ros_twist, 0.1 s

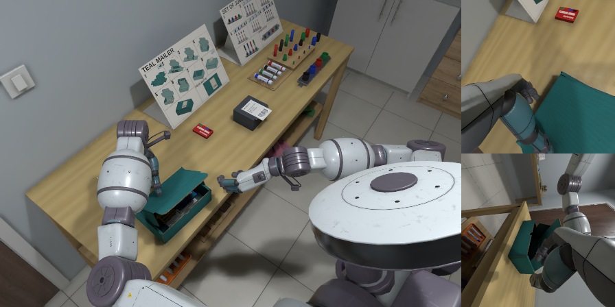R 582 -179 910, 78 2 -62, 10 98 16, 32, tips 22 31 153, 30 83 154, 5 83 154. L 769 7 878, -57 25 -79, -72 32 62, 100, tips 21 8 153, 30 -112 154, 6 -112 154. Base. Camera 141 341 1920, 40 -47 -79, -74 -67 2

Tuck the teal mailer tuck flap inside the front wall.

right_twist: {linear: {x: -0.042, y: 0.045, z: 0.036}, angular: {x: -0.24, y: 0.98, z: 0.17}}
right_gripper: {position: 0.030}
right_thumb: {thumb_x: 0.000, thumb_y: 0.000, thumb_z: 0.000}
right_index: {index_x: 0.000, index_y: 0.000, index_z: 0.000}
right_middle: {middle_x: 0.000, middle_y: 0.000, middle_z: 0.000}
left_twist: {linear: {x: 0.000, y: 0.000, z: -0.024}, angular: {x: -0.16, y: -0.33, z: 0.00}}
left_gripper: {position: 0.083}
left_thumb: {thumb_x: -0.001, thumb_y: -0.034, thumb_z: 0.001}
left_index: {index_x: 0.000, index_y: 0.014, index_z: 0.000}
left_middle: {middle_x: 0.000, middle_y: 0.015, middle_z: 0.000}
cmd_vel: {linear: {x: 0.000, y: 0.000}, angular: {z: 0.00}}
